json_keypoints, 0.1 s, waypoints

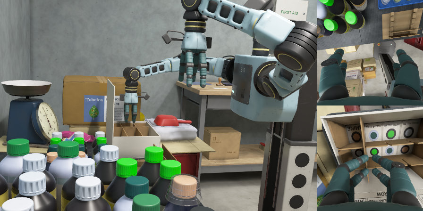R 526 -349 870, 0 2 -100, -8 100 2, 6, tips 19 -11 130, 19 12 131, -19 12 130, -19 -11 131. L 371 288 1137, 0 0 -100, 0 -100 0, 112, tips 19 66 131, 19 -66 131, -19 -66 131, -19 66 131. Base. Camera 565 1209 1226, -11 -98 -18, -99 10 6
{"right": {"points": [526.0, -351.4, 989.8, 526.7, -362.5, 869.6, 524.6, -336.3, 870.1], "thumb": [18.6, -10.7, 130.1], "index": [18.6, 11.8, 130.6], "middle": [-18.6, 12.0, 130.4], "ring": [-18.6, -10.6, 130.7]}, "left": {"points": [371.5, 288.0, 1257.0, 371.2, 222.4, 1136.9, 371.2, 354.1, 1137.1], "thumb": [18.6, 66.1, 131.0], "index": [18.6, -66.1, 131.0], "middle": [-18.6, -66.1, 131.0], "ring": [-18.6, 66.1, 131.0]}, "base": [0.0, 0.0, 0.000]}

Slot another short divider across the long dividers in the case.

{"right": {"points": [513.5, -305.3, 1024.2, 510.7, -318.4, 903.9, 513.9, -288.0, 904.4], "thumb": [18.6, -13.2, 130.0], "index": [18.6, 13.3, 130.5], "middle": [-18.6, 13.5, 130.4], "ring": [-18.6, -13.8, 130.7]}, "left": {"points": [371.6, 288.8, 1256.7, 371.4, 223.1, 1136.7, 371.4, 354.8, 1136.8]}, "base": [0.1, 0.5, -0.001]}
